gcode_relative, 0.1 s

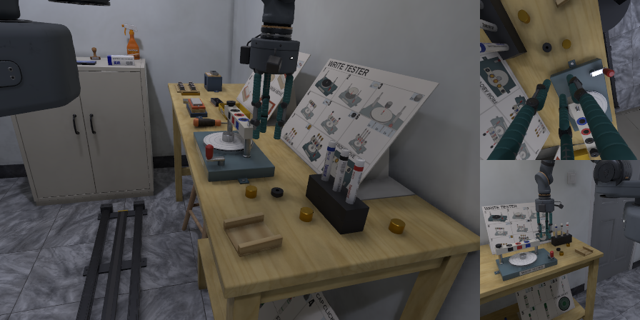R 544 -107 126, 0 1 -100, -95 30 0, 42. Base. Camera -30 -422 348, 76 50 -42, 58 -82 6

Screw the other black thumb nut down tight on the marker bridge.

G91 G1 X-10.2 Y-14.6 Z-17.2 A0.1 B-0.1 C7.2 S41.6
